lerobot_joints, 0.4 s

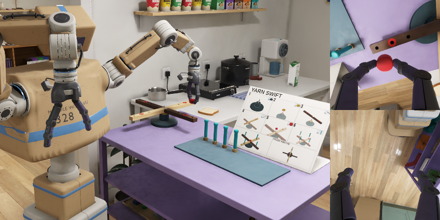R joints 158 21 -137 90 -80 59 48, 373 -288 326, 0 0 -100, 0 100 0, 126, tips 0 -74 146, 0 74 147. L joints 142 31 100 83 53 45 113, 220 675 171, 0 0 -100, -86 52 0, 28, tips 0 22 145, 0 -22 146. Torso joints 432. Base. Camera 1128 -962 705, -52 80 -30, 83 55 1
{"right_j1.pos": 158.3, "right_j2.pos": 20.6, "right_j3.pos": -137.4, "right_j4.pos": 90.1, "right_j5.pos": -80.5, "right_j6.pos": 58.7, "right_j7.pos": 47.7, "right_grip.pos": 100, "right_thumb_x.pos": 0.0, "right_thumb_y.pos": -74.4, "right_thumb_z.pos": 146.1, "right_index_x.pos": 0.0, "right_index_y.pos": 73.6, "right_index_z.pos": 146.7, "left_j1.pos": 142.3, "left_j2.pos": 31.3, "left_j3.pos": 100.3, "left_j4.pos": 82.7, "left_j5.pos": 53.4, "left_j6.pos": 45.3, "left_j7.pos": 113.3, "left_grip.pos": 22, "left_thumb_x.pos": 0.0, "left_thumb_y.pos": 22.1, "left_thumb_z.pos": 145.5, "left_index_x.pos": 0.0, "left_index_y.pos": -22.3, "left_index_z.pos": 146.0, "t1.pos": 432.1, "forward.pos": 0.0, "left.pos": 0.0, "turn_left.pos": 0.0}

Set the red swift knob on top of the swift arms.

{"right_j1.pos": 158.3, "right_j2.pos": 20.6, "right_j3.pos": -137.5, "right_j4.pos": 90.0, "right_j5.pos": -80.5, "right_j6.pos": 58.7, "right_j7.pos": 47.6, "right_grip.pos": 100, "right_thumb_x.pos": 0.0, "right_thumb_y.pos": -74.4, "right_thumb_z.pos": 146.1, "right_index_x.pos": 0.0, "right_index_y.pos": 73.6, "right_index_z.pos": 146.8, "left_j1.pos": 145.8, "left_j2.pos": 38.2, "left_j3.pos": 92.0, "left_j4.pos": 86.7, "left_j5.pos": 50.2, "left_j6.pos": 40.9, "left_j7.pos": 114.2, "left_grip.pos": 11, "left_thumb_x.pos": 0.0, "left_thumb_y.pos": 6.8, "left_thumb_z.pos": 140.0, "left_index_x.pos": 0.0, "left_index_y.pos": 1.6, "left_index_z.pos": 137.0, "t1.pos": 432.1, "forward.pos": -0.1, "left.pos": 0.0, "turn_left.pos": 0.0}
